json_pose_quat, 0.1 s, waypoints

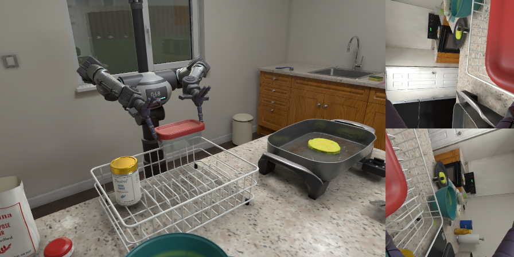R 563 -226 264, 96 6 -26, 27 -15 95, 83, tips 0 -73 78, 8 73 79, -8 73 80. L 561 -42 264, 93 -27 -26, -27 2 -96, 83, tips 0 74 77, 8 -73 80, -8 -73 80. Camera 1235 -535 525, -78 51 -37, 56 83 -4
{"right": {"position": [0.563, -0.226, 0.264], "rotation": [0.378, 0.588, 0.533, 0.477], "gripper": 0.083, "thumb": [0.000, -0.073, 0.078], "index": [0.008, 0.073, 0.079], "middle": [-0.008, 0.073, 0.080]}, "left": {"position": [0.561, -0.042, 0.264], "rotation": [0.350, -0.495, 0.621, -0.497], "gripper": 0.083, "thumb": [0.000, 0.074, 0.077], "index": [0.008, -0.073, 0.080], "middle": [-0.008, -0.073, 0.080]}}

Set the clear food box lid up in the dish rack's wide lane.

{"right": {"position": [0.571, -0.231, 0.234], "rotation": [0.378, 0.588, 0.530, 0.481], "thumb": [0.000, -0.073, 0.079]}, "left": {"position": [0.570, -0.047, 0.234], "rotation": [0.347, -0.500, 0.617, -0.499], "thumb": [0.000, 0.075, 0.075], "index": [0.008, -0.073, 0.079], "middle": [-0.008, -0.073, 0.079]}}
